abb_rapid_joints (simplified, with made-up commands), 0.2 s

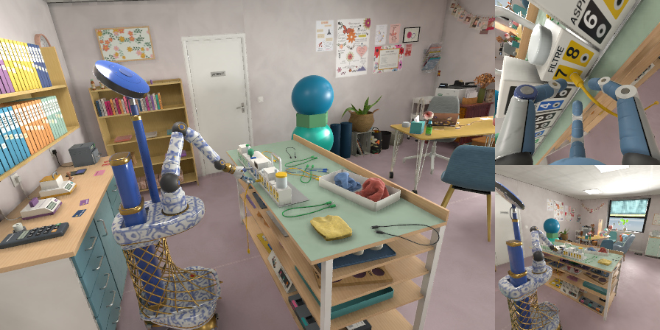R joints -71 38 -55 131 -4 -26 -141, 579 138 929, 83 2 -56, -56 -3 -83, 39, tips 0 -27 146, 24 14 146, -24 14 146. Torso joints 497. Base. Camera 190 -1454 1660, 21 91 -36, 96 -25 -8
MoveAbsJ [-70.5,37.7,-55.2,131.5,-3.9,-26.4,-141.4], v10, fine, tool0;
g_MoveTo 39.1;
Set_thumb [0.0,-27.0,146.1];
Set_index [23.9,13.5,146.4];
Set_middle [-24.4,14.0,146.3];
Set_torso [497.1];
Set_base [0.0,0.0,0.0];

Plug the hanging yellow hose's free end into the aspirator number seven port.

MoveAbsJ [-72.2,36.8,-56.3,132.6,-3.5,-26.2,-141.9], v50, fine, tool0;
g_MoveTo 44.2;
Set_thumb [0.0,-29.1,146.2];
Set_index [26.1,14.6,146.6];
Set_middle [-26.4,15.3,146.2];
Set_base [0.3,0.0,0.0];
